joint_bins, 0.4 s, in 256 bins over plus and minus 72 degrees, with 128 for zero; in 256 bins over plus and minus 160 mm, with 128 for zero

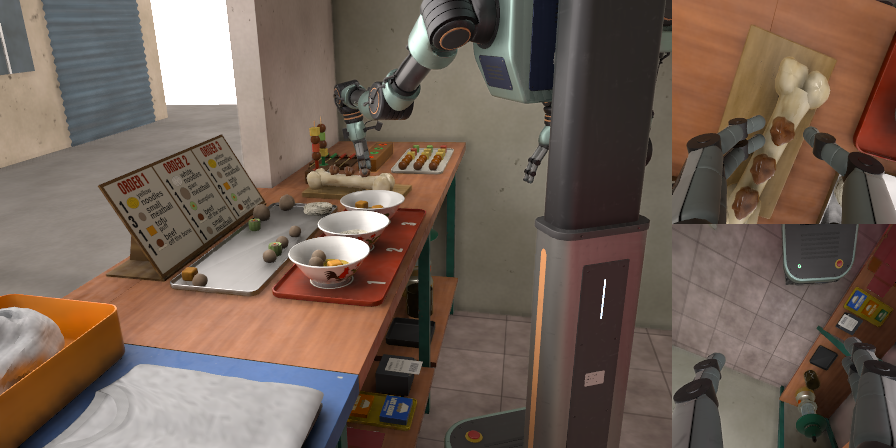R joints -2 -4 117 -4 -114 -92, 389 -223 917, 0 0 -100, 0 100 0, 126, tips 0 -75 146, 12 74 147, -12 74 147. L joints 48 8 45 15 -97 -21, 633 279 939, -5 -17 -98, -96 28 0, 42, tips 0 30 146, 12 -28 147, -12 -29 147. Torso joints 821. Base. Camera -1089 731 1380, 92 -19 -33, -22 -97 -5

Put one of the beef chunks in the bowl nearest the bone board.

128 128 128 128 128 128 255 128 128 128 128 128 128 128 128 128 129 128 123 128 131 127 18 128 121 127 128 134 127 128 134 127 128 128 128 128
